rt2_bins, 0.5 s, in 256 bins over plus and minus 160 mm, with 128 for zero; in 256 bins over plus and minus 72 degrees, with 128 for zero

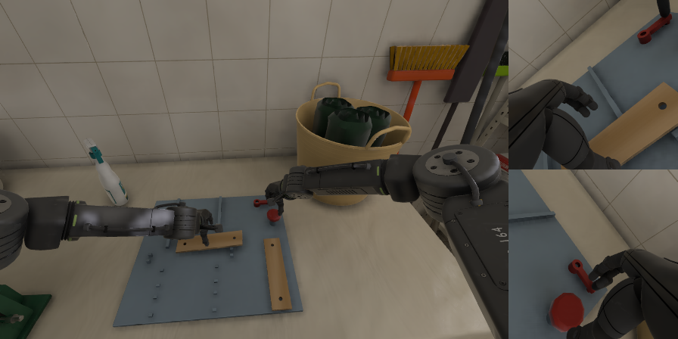R 633 -111 105, 0 0 -100, 95 31 0, 60, tips 13 3 104, 20 76 105, 5 75 105, -8 34 56, -18 33 50. L 564 105 76, 0 -10 -100, -100 0 0, 63, tips 13 -1 104, 20 -77 105, 5 -77 105, -9 -34 56, -18 -33 50. Base. Camera 141 -6 662, 77 -6 -63, -7 -100 0

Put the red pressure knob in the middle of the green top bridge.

0 126 127 109 128 128 128 65 128 128 128 128 128 128 128 128 128 128 128 128 128 128 128 130 130 109 128 128 128 56 128 128 128 128 128 128 128 128 128 128 128 128 128 128 128 128 128 128
